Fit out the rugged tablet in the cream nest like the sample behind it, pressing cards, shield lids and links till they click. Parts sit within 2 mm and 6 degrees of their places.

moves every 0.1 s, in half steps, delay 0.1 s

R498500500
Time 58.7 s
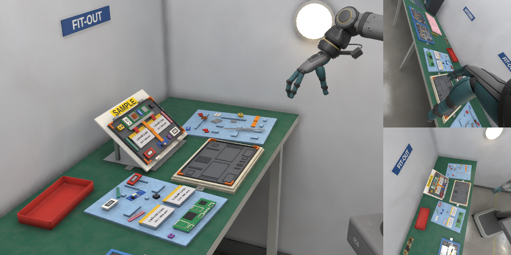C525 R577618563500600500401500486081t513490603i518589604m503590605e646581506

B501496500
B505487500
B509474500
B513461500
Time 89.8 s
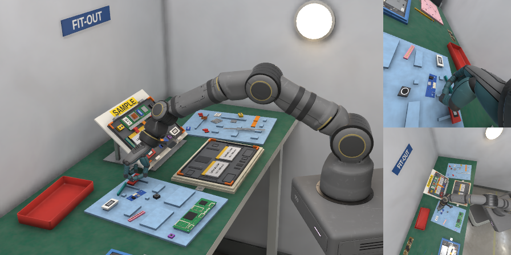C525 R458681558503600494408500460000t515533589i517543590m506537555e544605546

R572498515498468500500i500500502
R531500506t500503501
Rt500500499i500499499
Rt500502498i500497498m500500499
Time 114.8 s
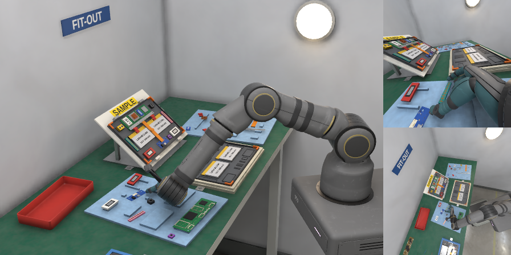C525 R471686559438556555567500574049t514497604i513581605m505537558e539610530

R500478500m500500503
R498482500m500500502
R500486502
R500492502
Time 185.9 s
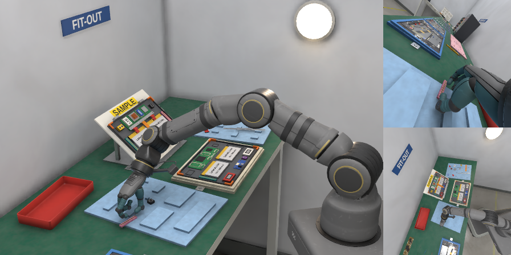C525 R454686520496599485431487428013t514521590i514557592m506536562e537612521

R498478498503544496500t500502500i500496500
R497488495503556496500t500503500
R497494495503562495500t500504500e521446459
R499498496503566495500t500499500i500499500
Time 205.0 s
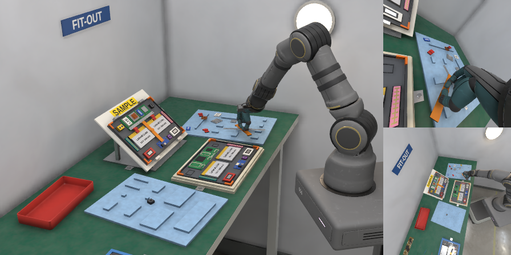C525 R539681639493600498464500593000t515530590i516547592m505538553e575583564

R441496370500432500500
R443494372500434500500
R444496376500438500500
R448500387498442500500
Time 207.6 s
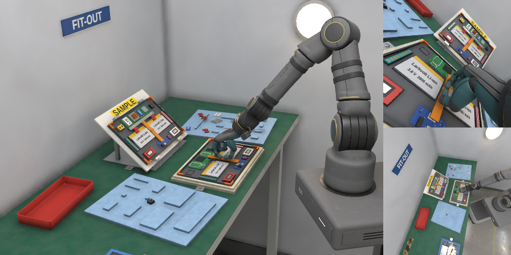C525 R520686595495600495412498547000t515530590i516547592m505538553e598582576

R500508500
R500504500
hold
hold
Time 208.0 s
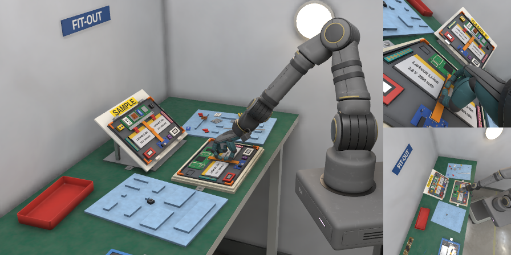C525 R520687595495600495412498548000t515530590i516547592m505538553e599583578

R498506500t501506498i501494497
R498510500t501507497i501493496
R498516500
R500520500t502507497
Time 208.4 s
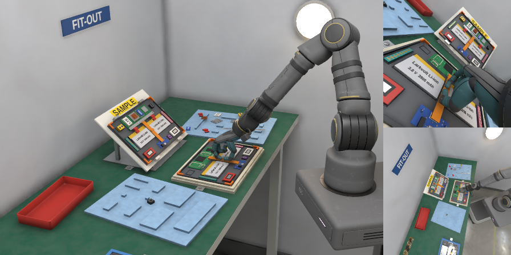C525 R520687595495600495412498548000t514530590i516547591m505538553e599583578

R500524500
R500526500
R500526500
hold
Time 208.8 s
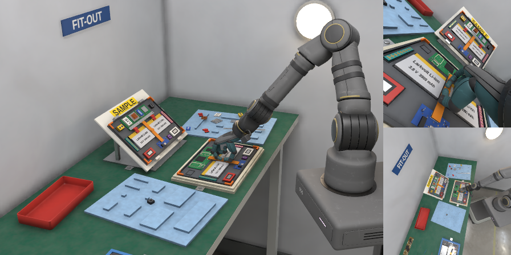C525 R520688595494600495412497548000t515530588i516547590m505538553e599585580

R500518500
R500508500
R500502500
R500496500
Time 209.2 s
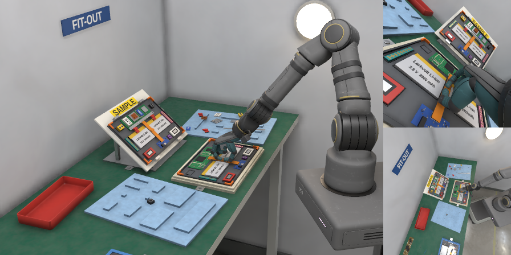C525 R520688595495600495412498548000t515530589i516547590m505538553e599584580

hold
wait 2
R498498500t500506498i501494497
R498496500t500502499i500498499
Rt500499500i500501500
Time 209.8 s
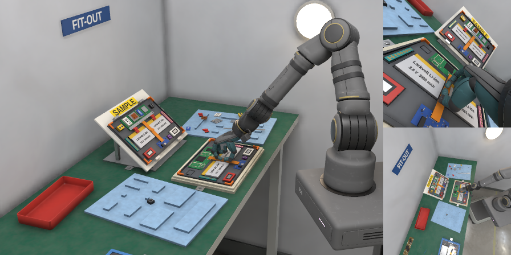C525 R520687595495600495412498548000t515530590i515547592m505538553e599583578

R500496500t500498500i500502500
R500494500t500497500
R500490500t500498500i499504500m500499503
R498484500m500500505
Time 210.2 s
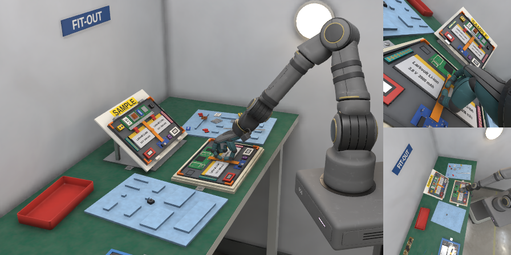C525 R520686595495600495412498548002t515529590i515548592m505538553e599583577

R498480500i500502500m500500505
R498480500m500500505
R498482500m500499504
Rm500499503
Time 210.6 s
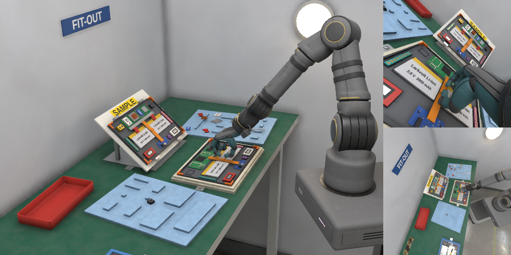C525 R520683595495600495412498548004t515528590i515551592m505537558e598580572

R498494500m500500503
R500498502
hold
hold
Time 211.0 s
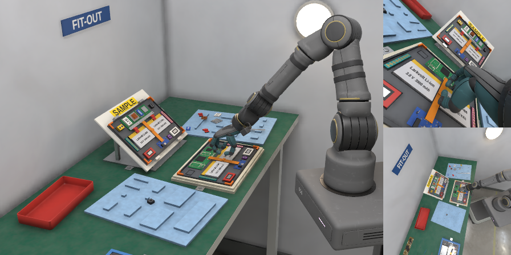C525 R520682595495600495412498548004t515528590i515551592m505537562e597579570

hold
hold
hold
R500502500
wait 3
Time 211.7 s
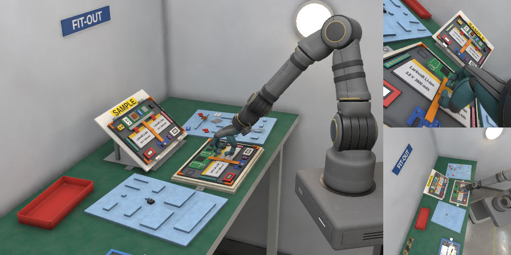C525 R520682596495600495412498548004t515528590i515551592m505537562e597579570

R498500500 B500499500
B497493500
B491480500
B485466500
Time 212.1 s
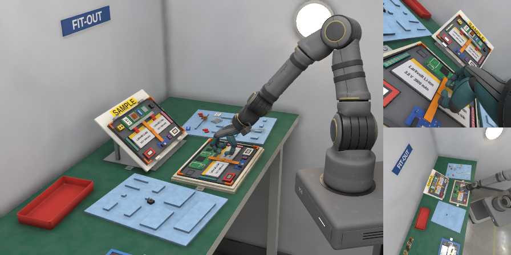C525 R521682598495600495412498548004t515528590i515551592m505537562e598579574

B481455500
B478448500
B477446500
B478449500
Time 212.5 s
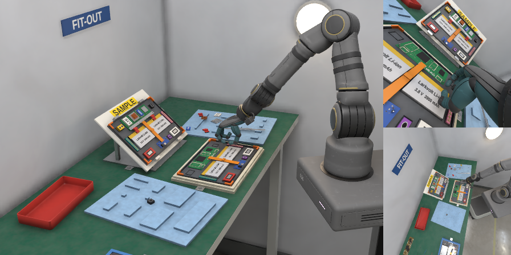C525 R526682618495600495412498548004t515528590i515551592m505537562e602579590

B481457500
B486468500
B492481500
hold
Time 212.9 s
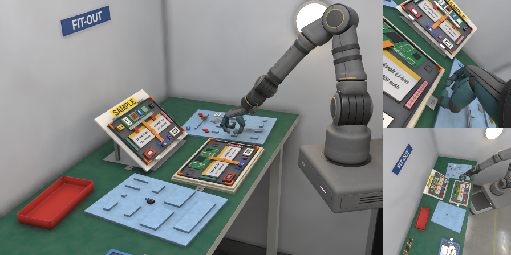C525 R531682637495600494412498548004t515528590i515551592m505537562e608579610

hold
hold
hold
hold
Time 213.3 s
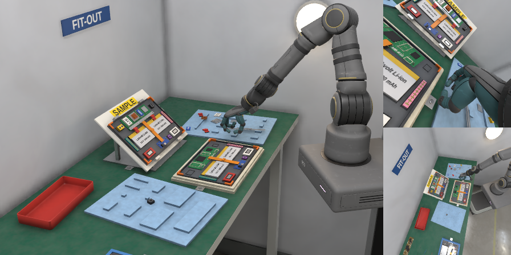C525 R531682637495600495412498548004t515528590i515551592m505537562e608579611

R501500515500506500500t500495501i499505500
R505500534500516500500t499490502i498509500
R513500568500532500500
R521498598500546500500t499494500
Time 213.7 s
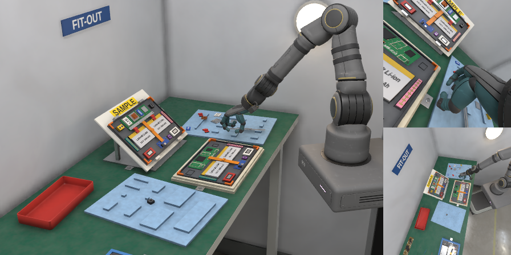C525 R531682640495600495415498553013t514522591i514557592m505537562e608579611

R526498622498558498500t500498499
R528498634500564498500e462510506
R527496638500566498500
R530498641500566498500
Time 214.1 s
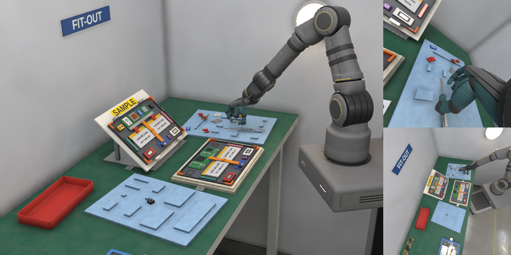C525 R536682662493600496438499579018t514518591i514560592m505537562e602580611

R530500633498562498500
R527500618500556500500
R520506594500546500500
R514514572500536500500
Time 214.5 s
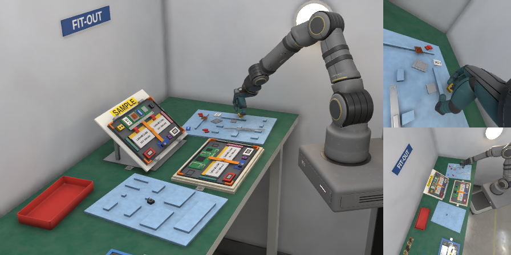C525 R541682685493600498471500596018t514518591i514560592m505537562e600585620

R510518551500524500500
R506518532500516498500
R503512517
R500508508502504500500
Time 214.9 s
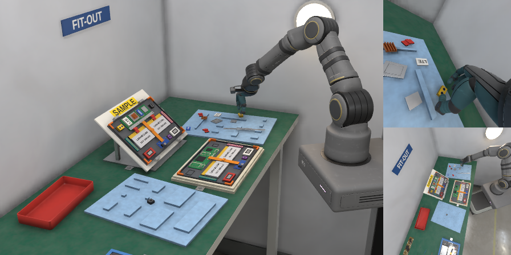C525 R543685694493600498486501599018t514518591i514560592m505537562e598591625

R501504506502502500500
R500502502
hold
hold
hold
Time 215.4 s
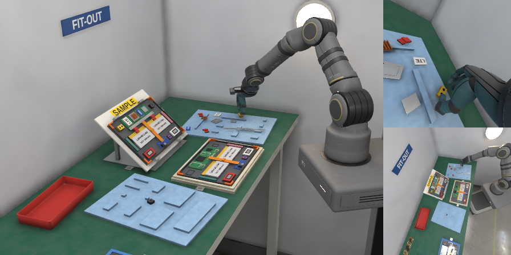C525 R543686695493600499487500599018t514518591i514560592m505537562e597592626

hold
hold
R498498500
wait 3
R498502498
R498506498498500500500
R498512500496502497500
R500514500
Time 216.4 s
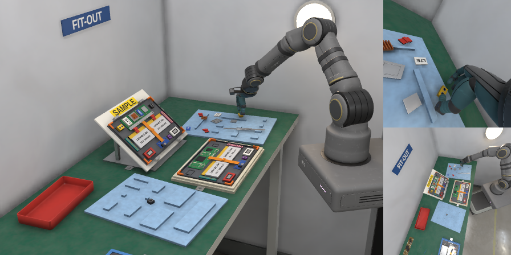C525 R543687694494600498487501599018t514518591i514560592m505537562e597592627

R500514500
R500510500
hold
hold
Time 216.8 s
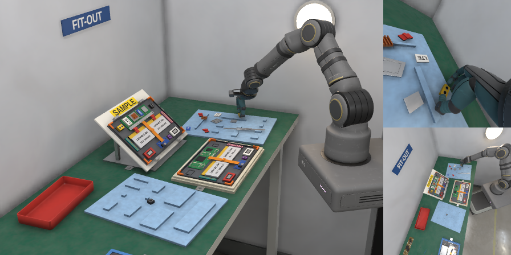C525 R543689694494600498488502599018t514518591i514560592m505537562e596593627

hold
Rt501504500i501495500
Rt501505500i501494500
hold
Ri501494500
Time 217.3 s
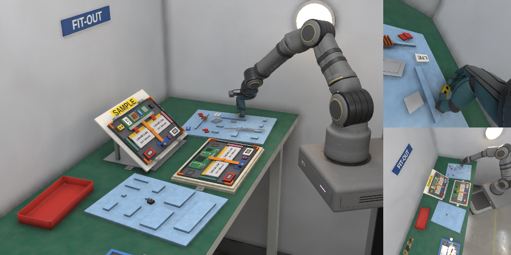C525 R543689694494600498488502599013t515521591i514556592m505537562e596593628

Rt499500499i500498498
R498502500t499502498i500496497m500500498
R498500500m500500497
R498490500t501505499i501495499
R497478495m500500497
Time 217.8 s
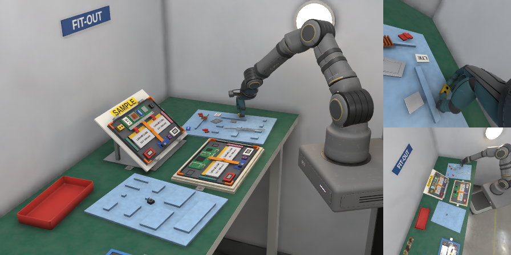C525 R543689694494600498488502599012t514521591i514556591m505537560e596593628

R493466482500502500500t500505498i501494498
R483462462500504500500m500500497
R469462430500508500500
R457468403500514500500
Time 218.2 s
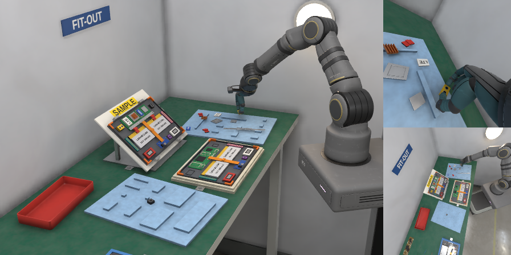C525 R541684690494600498490502599012t515521591i515555592m505537557e597590625

R449480381500516500500m500500498
R444492372500518500500
R443498368500518500500
R442500366500520500500m500500498
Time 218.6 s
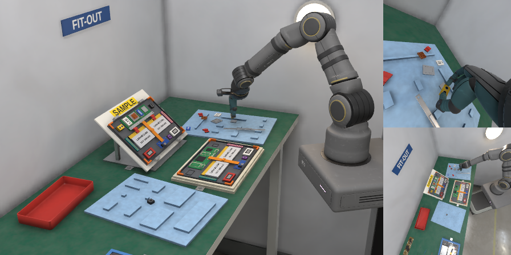C525 R531680667493600499501501600012t514521591i514555592m505537555e592584614

R442500366500520500500
R442500366500518500500
R442500366500518500500
R441500368500518500500
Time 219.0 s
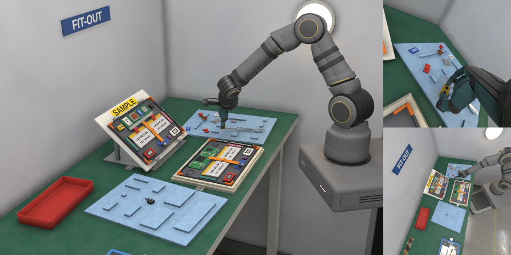C525 R522680646493600500511501599012t514521591i514555592m505537553e586584609

R442500366500518500500
R442500366500518500500
R442500366500520500500
R443500368498520500500
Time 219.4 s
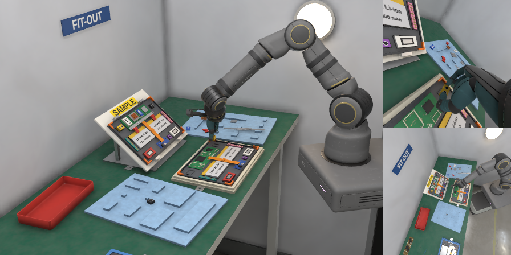C525 R511680622493600501523500597012t514521591i514555592m505537553e577588604

R441500368498518500500
R445500370500518500500
R447500379500516500500
R455504393500514500500
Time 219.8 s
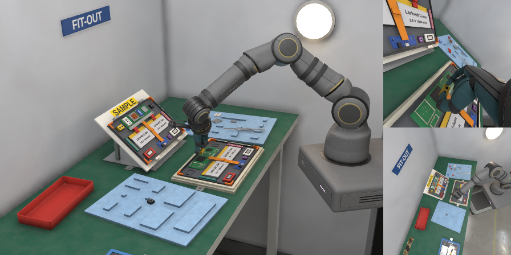C525 R501680598493600502534500594012t514522591i514555592m505537553e565597596

R464514415500512500500
R474522438500510500500
R482524460
R489518475
